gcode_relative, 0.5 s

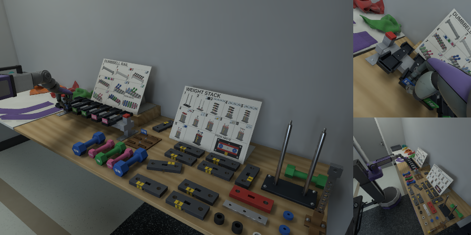R 714 161 114, 1 0 -100, 100 0 1, 4, tips 15 38 122, 23 58 121, 6 56 123, -8 28 65, -17 31 57. Base. Camera -129 -1003 630, 81 41 -41, 46 -89 2

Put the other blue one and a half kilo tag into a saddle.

G91 G1 X0.1 Y-0.4 Z5.2 A0.0 B0.0 C0.0 S17.7
M100 (thumb) 0.0 -4.6 0.0
M100 (index) 0.0 4.6 0.5
M100 (middle) 0.0 5.5 0.0
M100 (ring) -0.9 2.0 9.2
M100 (little) -0.6 1.2 11.6
